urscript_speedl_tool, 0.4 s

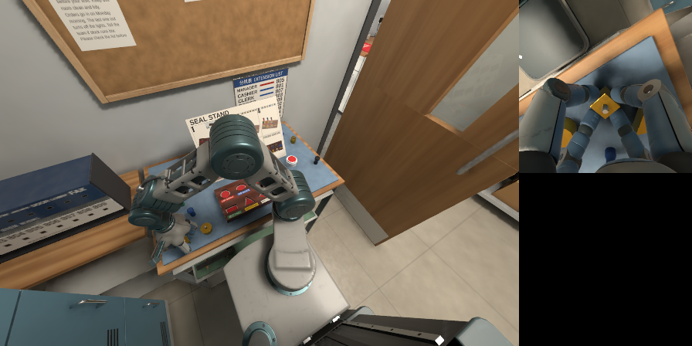R -279 657 196, 0 100 0, -65 0 76, 27, tips 0 -24 157, 23 0 158, 0 22 157, -22 0 158. Base. Head -26 52. Camera 693, 0 79 61, 100 0 0

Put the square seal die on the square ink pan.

speedl(in_tool([0.000, 0.000, -0.005, 0.00, 0.00, 0.00]), a=5)
rq_move(242)
set_thumb([0.000, 0.020, -0.010])
set_index([-0.033, 0.000, -0.017])
set_middle([0.000, -0.033, -0.017])
set_ring([0.035, 0.000, -0.017])
set_base([0.000, 0.000, 0.000])
set_head([0.00, 0.00])
